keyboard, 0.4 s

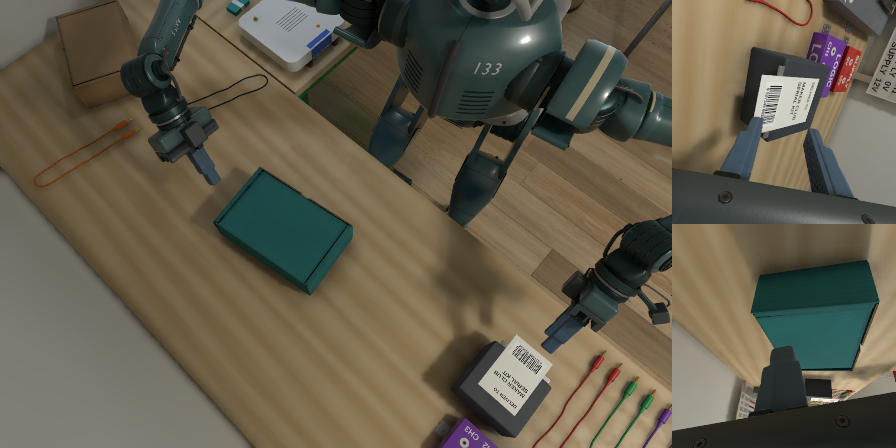R -249 794 411, 36 79 -50, 59 22 77, 0. L 341 809 116, -48 71 -52, -47 -71 -53, 40. Base. Camera 1725, -2 93 37, 100 2 0

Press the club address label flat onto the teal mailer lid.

L> a8 f41 s13
